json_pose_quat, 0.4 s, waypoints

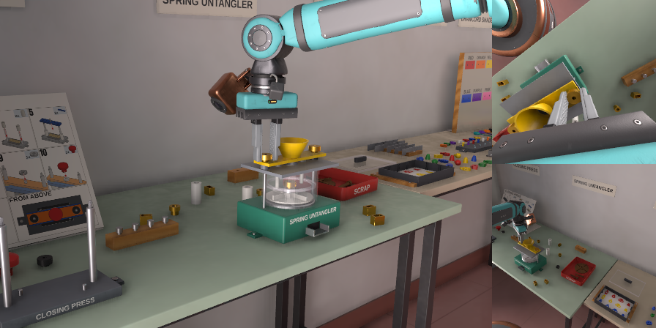R 547 200 165, 0 0 -100, 37 93 0, 23. Camera -207 982 396, 70 -68 -23, -69 -72 2
{"arm": {"position": [0.547, 0.200, 0.165], "rotation": [0.002, -0.187, -0.982, -0.001], "gripper": 0.023}}

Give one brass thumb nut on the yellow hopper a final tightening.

{"arm": {"position": [0.547, 0.201, 0.165], "rotation": [0.002, -0.607, -0.795, 0.002], "gripper": 0.014}}
